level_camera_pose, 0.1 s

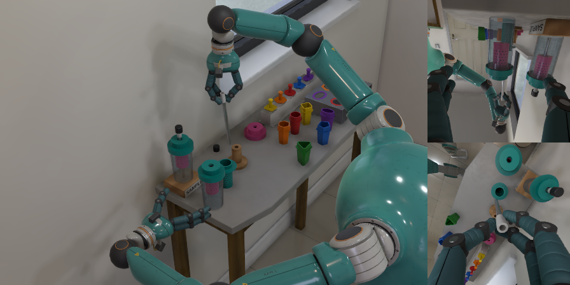R -10 860 1398, 0 100 -1, -99 0 12, 0, tips 0 -9 145, 12 14 147, -12 1 144. L -130 1073 1200, 63 -1 78, -78 0 63, 126, tips 0 76 145, 12 -74 147, -12 -74 147. Base. Camera 1972, -3 59 81, 100 5 0
R497715599500600499401500512000t500500500i500500500m500500500 L467768550563499578422500563126t500500500i500500500m500500500 B500500500

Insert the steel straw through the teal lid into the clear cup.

R494711592500600499400500496000t500506497i500490496m500499499 Lt500500499i500499500
